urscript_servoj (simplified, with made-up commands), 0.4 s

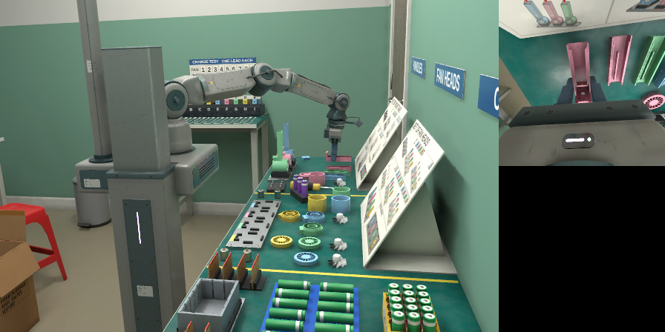R joints 37 80 -32 38 37 71 33, 557 -496 839, 1 7 -100, -100 2 -1, 30. Torso joints 583. Base. Camera -1336 -549 1285, 95 20 -24, 20 -98 -4
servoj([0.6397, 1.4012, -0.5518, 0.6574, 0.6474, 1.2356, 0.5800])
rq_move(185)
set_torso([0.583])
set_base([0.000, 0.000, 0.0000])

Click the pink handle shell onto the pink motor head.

servoj([0.5110, 1.0180, -0.5454, 1.2817, 0.8388, 0.8367, 0.4381])
rq_move(252)
set_base([0.000, 0.000, 0.0002])
